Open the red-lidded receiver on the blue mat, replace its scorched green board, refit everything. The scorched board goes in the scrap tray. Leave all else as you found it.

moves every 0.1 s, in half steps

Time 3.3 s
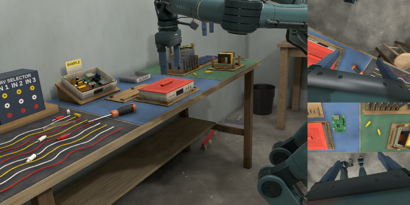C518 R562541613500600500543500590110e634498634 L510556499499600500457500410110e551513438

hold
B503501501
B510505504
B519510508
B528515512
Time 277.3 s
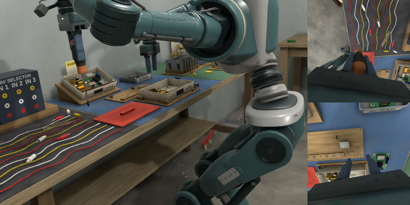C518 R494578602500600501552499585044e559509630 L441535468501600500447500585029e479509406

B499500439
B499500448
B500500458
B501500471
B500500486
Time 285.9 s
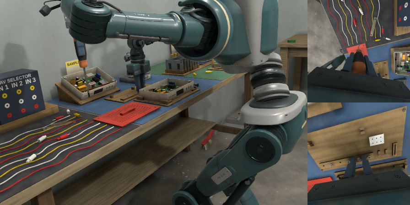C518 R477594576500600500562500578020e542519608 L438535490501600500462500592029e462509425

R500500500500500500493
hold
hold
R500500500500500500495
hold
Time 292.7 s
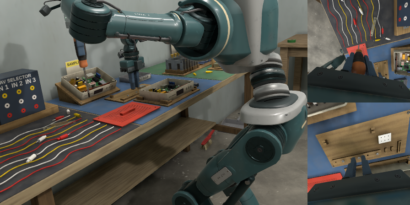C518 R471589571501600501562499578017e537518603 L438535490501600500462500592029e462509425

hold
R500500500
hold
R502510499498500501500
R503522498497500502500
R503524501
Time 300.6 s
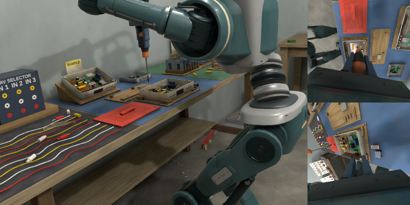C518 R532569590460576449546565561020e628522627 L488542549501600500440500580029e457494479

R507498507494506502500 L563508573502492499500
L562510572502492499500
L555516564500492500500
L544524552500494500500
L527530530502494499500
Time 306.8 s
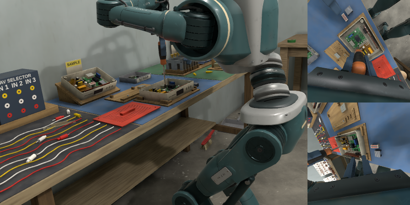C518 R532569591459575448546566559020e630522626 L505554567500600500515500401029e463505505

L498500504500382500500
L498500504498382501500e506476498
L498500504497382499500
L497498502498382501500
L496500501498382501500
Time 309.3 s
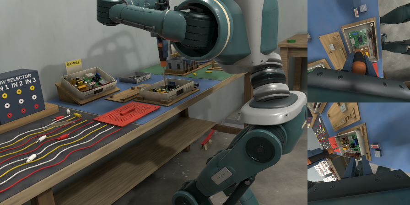C518 R532569591459575448546566559020e630522626 L505556567500600501532501405029e464505505

L498504497502618499500
L498504497502618499500
L498504497502618499500
L496504498502618499500e496512498
L496504498502618499500
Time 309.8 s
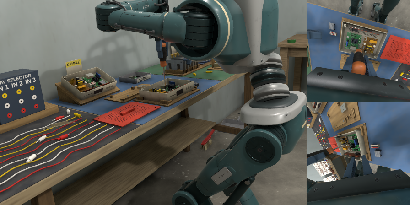C518 R532569591459575448546566559020e630522626 L505556566501600501430501428029e462510504

L496504498502618499500
L496504501503618501500
L496504501502618499500
L496504501502610499500
L498504501502570499500
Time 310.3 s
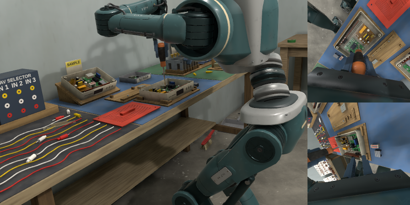C518 R532569591459575448546566559020e630522626 L504556566501600500404501527029e462513504

L498504501500526500500
L500504500
hold
L500502500500498500500
L500494500500482500500
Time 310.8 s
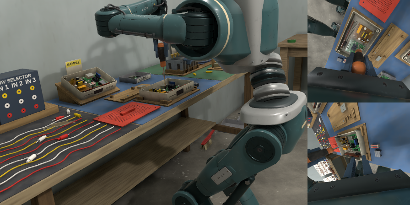C518 R532569591459575448546566559020e630522626 L504556566501600500407501536029e462514504

L500486500500460500500
L502488499500426500500
L503494501498398501500
L504498499498386501500e503476498
L506500501498382501500
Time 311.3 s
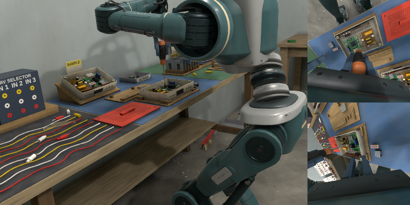C518 R532569591459575448546566559020e630522626 L505554566500600501407501463029e462510504

L503500501499382498500
L502500503499382498500
L501498504498382501500
L502498503498382501500
L502500503498382501500
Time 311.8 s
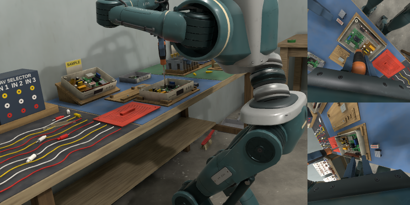C518 R532569591459575448546566559020e630522626 L505554566500600501493501400029e463505504

L499500503498382501500
L498500504498382501500e506476498
L498500504497382499500
L498500504500384500500
L497500502498384501500
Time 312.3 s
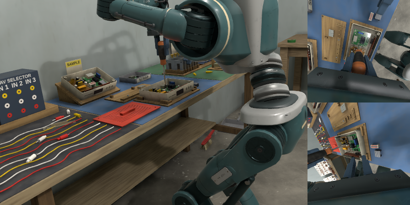C518 R532569591459575448546566559020e630522626 L505554567500600500587500450029e465500504

L496498501498382501500
L497498499498382501500
L497500499498382501500e508470494
L497500499498382501500
L497500499498382501500
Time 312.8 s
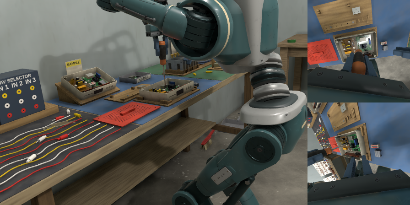C518 R532569591459575448546566559020e630522626 L504554567500600500583500556029e467493503

L496502498497388499500
L498508497498412501500
L499514498500450500500
L503512501500520500500
L502506503502584499500
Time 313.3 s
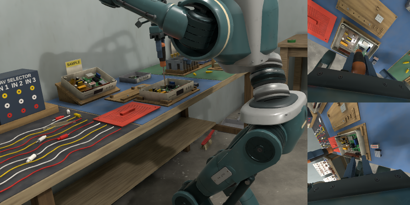C518 R532569591459575448546566559020e630522626 L503556567501600500541500591029e468491502

L502504503502612499500
L503504501502616499500
L503504501502618499500e492522503
L503504501502618499500
L504504499502618499500
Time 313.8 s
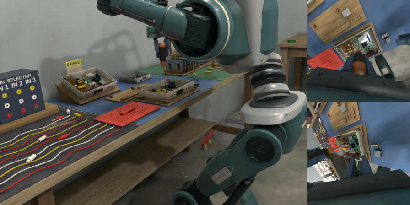C518 R532569591459575448546566559020e630522626 L504556568500600500600500508029e466497504

L503504498502618499500
L503504498502618499500
L502504499502618499500
L501504497502618499500
L501504497502618499500e493518497
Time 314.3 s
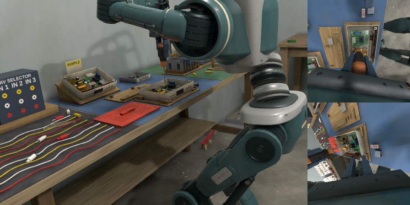C518 R532569591459575448546566559020e630522626 L505556567500600500552500415029e464503504

L499504496502618499500
L499504496502618499500
L498504497502618499500
L498504497502618499500
L496504498502618499500
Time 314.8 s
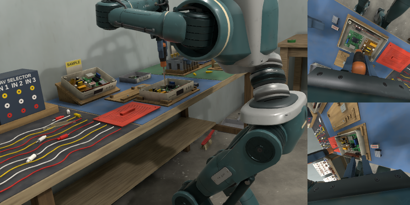C518 R532569591459575448546566559020e630522626 L505556566500600501458501409029e462508504

L496504498502618499500
L494504499502618499500e496512498
L496504501502618499500
L496504501502618499500
L497504502503610501500
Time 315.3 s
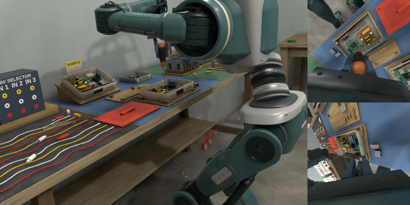C518 R532569591459575448546566559020e630522626 L504556566501600500400501508029e462512504

L498504501503570501500
hold
L500504500500506500500
hold
hold
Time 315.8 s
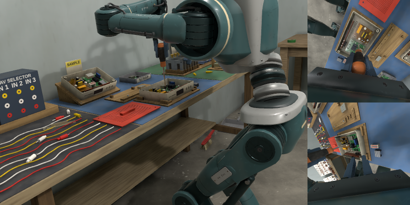C518 R532569591459575448546566559020e630522626 L504556566501600500407501537029e462513504

L500494500500482500500
L500486500500458500500
L502488499500426500500
L503494501500398500500
L503498501498386501500e503478498
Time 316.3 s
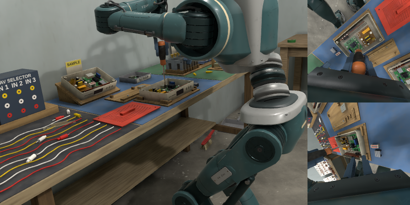C518 R532569591459575448546566559020e630522626 L504554566501600501401501485029e462511504

L503500501497382499500
L504500502497382499500
L502500503498382501500
L502500503498382501500
L502498503500382500500
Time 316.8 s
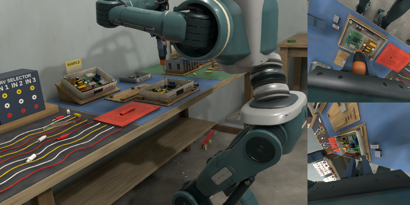C518 R532569591459575448546566559020e630522626 L505554566500600500471500404029e463506504

L499498503500382500500e506474498
L499500503498382501500
L499500503497382499500
L498500504498382501500
L498500504498382501500
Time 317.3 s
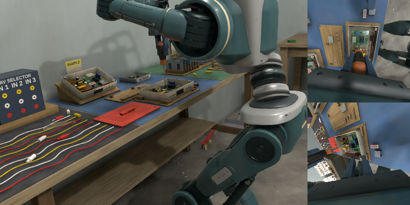C518 R532569591459575448546566559020e630522626 L505554567500600500573500432029e465500504

L499500503498382501500
L496498501498382501500
L496498501498382501500e508472494
L497500499498382501500
L497500499498382501500
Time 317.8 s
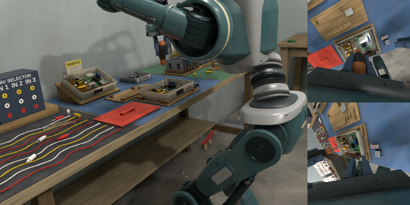C518 R532569591459575448546566559020e630522626 L504554567500600500593500537029e467493503

L496500498498384501500
L496500498498388501500
L499508498500412500500
L501516497500450500500
L500512500500520500500e499504503
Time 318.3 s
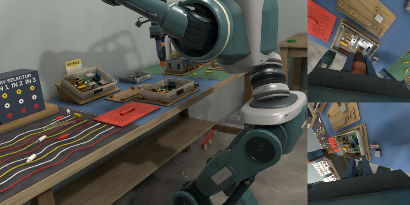C518 R532569591459575448546566559020e630522626 L503556567501600500532500595029e468489502

L502506503502584499500
L502504503502612499500
L504504502502616499500
L503504501502618499500
L503504501502618499500
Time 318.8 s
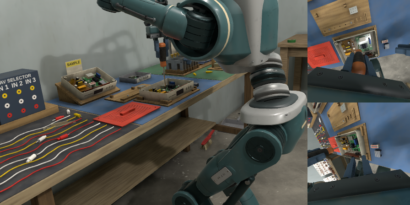C518 R532569591459575448546566559020e630522626 L504556568500600500596500529029e466495503

L503504501502618499500
L503504498502618499500e492524503
L503504498502618499500
L502504496502618499500
L501504497502618499500
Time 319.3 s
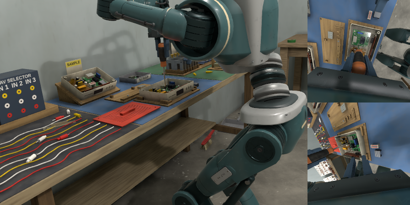C518 R532569591459575448546566559020e630522626 L505556567500600500569500428029e464501504

L501504497502618499500e494518499
L499504496502616499500
L498504497502616499500
L498504497502618499500
L498504497502618499500
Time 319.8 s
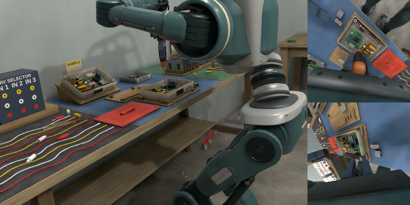C518 R532569591459575448546566559020e630522626 L505556566500600501467501405029e463506504

L496504498502618499500
L496504498502618499500e496512498
L496504498502618499500
L496504501502618499500
L496504501502618499500
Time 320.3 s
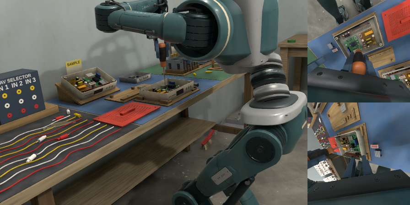C518 R532569591459575448546566559020e630522626 L504556566501600501401501486029e462510504

L497504502502610499500
L498504501503568501500
L500504500502524499500
L500504500502506499500
hold
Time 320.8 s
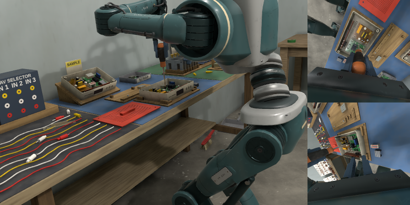C518 R532569591459575448546566559020e630522626 L504556566501600501407501537029e462512504

L500502500500498500500
L500494500500482500500
L500486500500460500500
L503488501500426500500
L503494501498396501500
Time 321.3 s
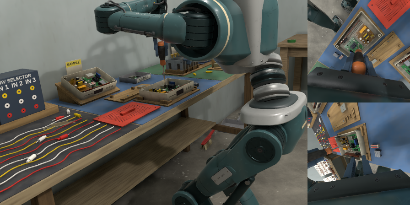C518 R532569591459575448546566559020e630522626 L504554566501600501400501506029e462511504

L504498499497384499500e503476498
L506500501497382499500
L503500501498382501500
L502500503498384501500
L502500503498384501500
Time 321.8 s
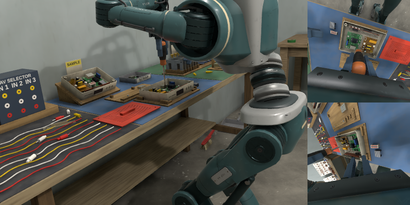C518 R532569591459575448546566559020e630522626 L505554566500600501450501413029e463505504

L501500504500382500500
L501498504500382500500
L499498503497382499500e507474500
L499500503498382501500
L498500504498382501500
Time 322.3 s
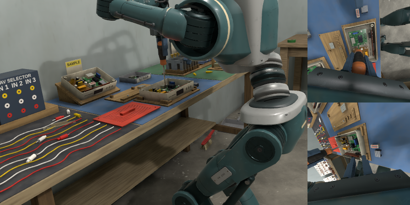C518 R532569591459575448546566559020e630522626 L505554567500600500556500417029e465500504

L497500502498382501500
L497498502498382501500
L498500501498382501500
L497500499498382501500e511472495
L496500501498382501500
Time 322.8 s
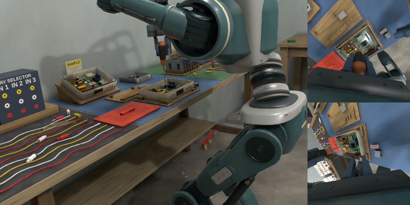C518 R532569591459575448546566559020e630522626 L504554567500600500599500515029e467494503

L497498499498382501500
L496498498498382501500
L496502498500388500500
L499510498500414500500
L499516498497450499500e506488501
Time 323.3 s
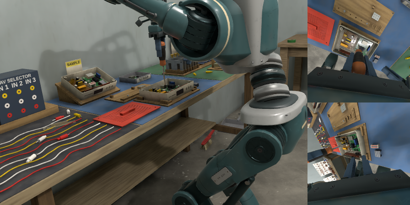C518 R532569591459575448546566559020e630522626 L503555567501600500539499592029e469488501

L502512499499520498500
L501504502502584499500
L504504502502612499500
L504504502502616499500
L503504501502618499500
